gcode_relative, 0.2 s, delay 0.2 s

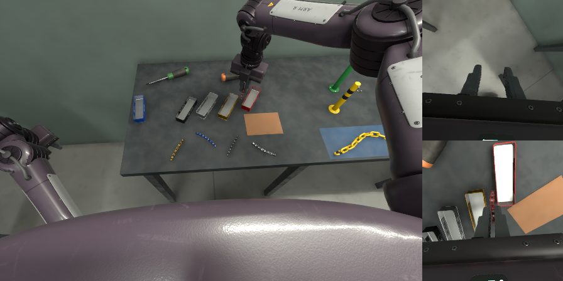R 621 -160 875, 1 1 -100, -53 -85 -1, 6. L 415 504 847, 24 19 -95, 74 -67 5, 36. Camera 120 -3 1424, 46 -3 -89, -6 -100 0

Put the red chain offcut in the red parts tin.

T1 G91 G1 X6.6 Y-12.4 Z0.3 A0.0 B0.0 C0.0 S0.0
